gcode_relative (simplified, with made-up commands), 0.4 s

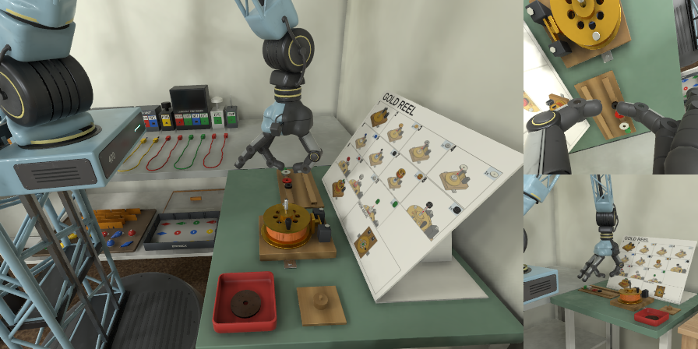R 574 -36 98, 1 0 -100, -86 51 -1, 21, tips 0 -25 158, 30 123 158, 0 19 159, -30 124 158. Camera 444 -643 420, 9 88 -47, 99 -12 -4

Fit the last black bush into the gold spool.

G91 G1 X6.3 Y28.0 Z-11.1 A-0.2 B0.2 C7.9 S19.1
M100 (thumb) 0.0 1.6 -0.2
M100 (index) 0.0 1.7 -1.5
M100 (middle) 0.0 2.0 1.0
M100 (ring) 0.0 2.4 -2.5
